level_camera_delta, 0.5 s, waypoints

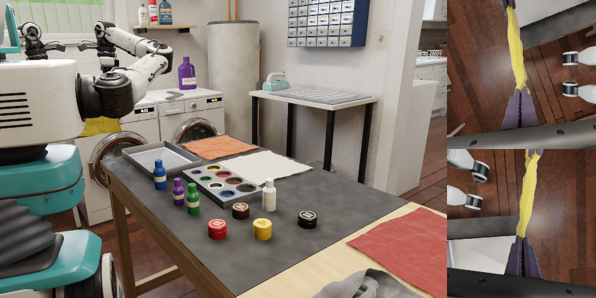R -456 213 1270, -10 99 -4, -38 0 93, 2. L -627 213 1201, 13 99 6, 38 0 -93, 2. Base. Camera 448, -1 31 95, 100 3 0

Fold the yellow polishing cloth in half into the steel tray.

R501500500500501500498 L501500501500501500499 B538497391
